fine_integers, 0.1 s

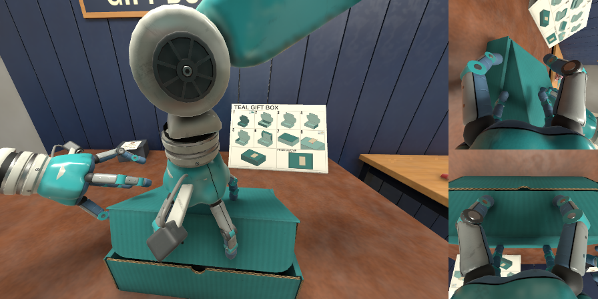R 353 34 138, 20 -2 -98, 75 65 14, 116, tips 0 -65 123, 65 0 123, 0 65 123, -65 0 123. L 431 187 147, 54 -67 -51, 66 -4 75, 86, tips 0 49 123, 50 0 123, 0 -50 123, -49 0 123. Base. Head 0 22. Camera 169 0 330, 93 0 -37, 0 -100 0
35337,3371,13844,12455,26795,1018,11625,0,-6460,12324,6457,0,12310,0,6505,12310,-6472,0,12318,43066,18679,14696,17435,11794,1025,8567,0,4940,12337,5034,0,12320,0,-4968,12320,-4936,0,12339,0,0,0,10,3828

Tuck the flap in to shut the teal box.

35410,3377,13521,12425,26727,1066,11367,0,-6240,12320,6275,0,12365,0,6411,12323,-6376,0,12328,43094,18676,14685,17436,11796,1022,8538,0,4939,12335,5046,0,12335,0,-4931,12321,-4926,0,12347,0,0,0,10,3832
